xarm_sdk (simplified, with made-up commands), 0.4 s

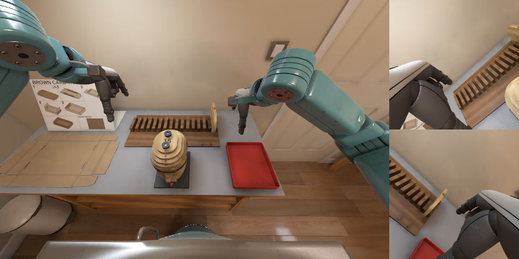R 450 -146 315, 0 0 -100, 100 0 0, 72, tips 15 -12 123, 15 105 124, 6 44 75. L 439 226 381, 0 0 -100, -100 0 0, 72, tips 15 12 123, 15 -106 124, 6 -44 75. Base. Head 0 49. Camera 127 0 621, 66 0 -75, 0 -100 0
right.set_servo_cartesian([449.6, -145.8, 315.2, -180.0, 0.0, 90.0])
right.set_gripper_position(636)
right.move_thumb(15.2, -12.3, 123.0)
right.move_index(15.1, 105.4, 123.7)
right.move_middle(6.1, 43.6, 74.6)
left.set_servo_cartesian([439.4, 226.2, 380.5, 180.0, 0.0, -90.0])
left.set_gripper_position(637)
left.move_thumb(15.2, 12.3, 123.0)
left.move_index(15.5, -105.5, 123.8)
left.move_middle(6.1, -43.6, 75.2)
base.move(0.0, 0.0, 0.0)
head.move(0.0, 48.7)

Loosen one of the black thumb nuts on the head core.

right.set_servo_cartesian([445.6, -143.3, 312.8, -180.0, 0.0, 95.8])
right.set_gripper_position(444)
right.move_thumb(15.3, 1.2, 124.1)
right.move_index(15.1, 85.9, 125.4)
right.move_middle(6.1, 43.6, 74.5)
left.set_servo_cartesian([436.7, 217.7, 375.2, 180.0, 0.0, -98.4])
left.set_gripper_position(471)
left.move_thumb(15.3, -1.2, 124.1)
left.move_index(15.5, -91.4, 125.0)
left.move_middle(6.0, -43.5, 75.0)
base.move(-0.1, 0.2, 0.0)
